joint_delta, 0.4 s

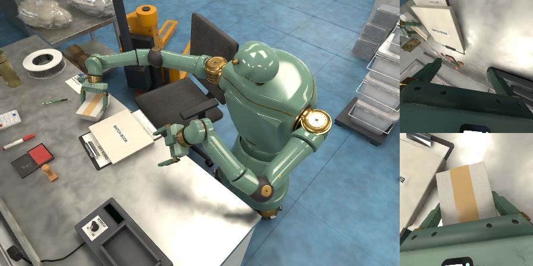R joints 98 76 -72 46 -89 88 -91, 599 -651 30, 50 29 -81, 50 -87 0, 105. L joints 93 2 -54 99 80 -97 85, 599 -136 159, 43 -63 -64, 50 76 -41, 110. Torso joints 96. Camera 945 411 987, -46 -45 -76, -69 72 0

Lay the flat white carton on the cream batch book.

R558503502503441558504490 L499501500501500500499501
